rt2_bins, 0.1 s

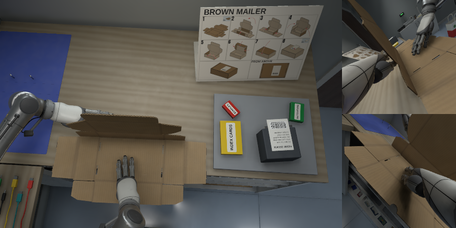R 435 42 845, 3 0 -100, 96 26 3, 40, tips 30 105 101, 29 155 104, 5 167 109, -19 156 106. L 646 209 910, 0 -22 -98, -1 98 -22, 41, tips 30 -104 102, 31 -157 100, 5 -165 110, -19 -156 106. Base. Camera 378 -117 1882, 33 2 -94, 6 -100 0

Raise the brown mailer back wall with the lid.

0 128 128 127 128 126 128 193 128 128 128 128 128 128 128 127 129 128 128 128 120 125 125 139 128 130 156 128 128 128 128 128 128 128 128 128 128 128 128 128 128 128
